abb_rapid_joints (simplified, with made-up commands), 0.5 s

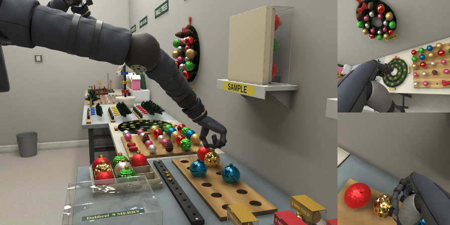R joints 75 34 -107 57 50 -51 86, 693 -347 59, 1 0 -100, 80 -60 1, 0, tips 17 41 102, 20 52 106, 7 44 69, -10 40 62, -21 39 56. L joints 91 42 -64 107 66 -97 57, 555 172 429, 0 0 -100, -100 0 0, 96, tips 15 12 123, 21 -106 124, 4 -106 125, -13 -107 122, -28 -104 102. Torso joints 764. Base. Camera -110 -965 377, 67 72 -18, 73 -69 0
T_ROB_R: MoveAbsJ [75.1,34.1,-106.8,57.4,49.9,-50.7,86.3], v10, fine, tool0;
T_ROB_R: g_MoveTo 0.0;
T_ROB_R: Set_thumb [17.0,41.1,102.1];
T_ROB_R: Set_index [19.8,51.7,106.4];
T_ROB_R: Set_middle [6.6,43.8,69.1];
T_ROB_R: Set_ring [-9.6,40.2,61.7];
T_ROB_R: Set_little [-20.7,39.4,55.9];
T_ROB_L: MoveAbsJ [91.4,42.2,-64.3,106.6,65.5,-97.2,56.9], v10, fine, tool0;
T_ROB_L: g_MoveTo 96.0;
T_ROB_L: Set_thumb [15.1,12.0,123.1];
T_ROB_L: Set_index [21.1,-105.7,124.2];
T_ROB_L: Set_middle [4.0,-106.2,125.3];
T_ROB_L: Set_ring [-12.5,-106.9,121.5];
T_ROB_L: Set_little [-28.1,-104.4,102.2];
Set_torso [764.3];
Set_base [0.0,0.0,0.0];

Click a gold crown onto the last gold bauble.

T_ROB_R: MoveAbsJ [75.7,34.9,-106.5,59.3,50.1,-52.1,85.9], v20, fine, tool0;
T_ROB_R: g_MoveTo 2.1;
T_ROB_R: Set_thumb [18.0,31.0,106.4];
T_ROB_R: Set_index [18.4,62.5,107.2];
T_ROB_R: Set_middle [6.6,43.9,69.3];
T_ROB_R: Set_ring [-9.5,40.0,61.9];
T_ROB_R: Set_little [-21.1,39.4,56.5];
T_ROB_L: MoveAbsJ [91.6,42.2,-64.2,106.5,65.7,-97.3,56.9], v20, fine, tool0;
Set_torso [763.4];
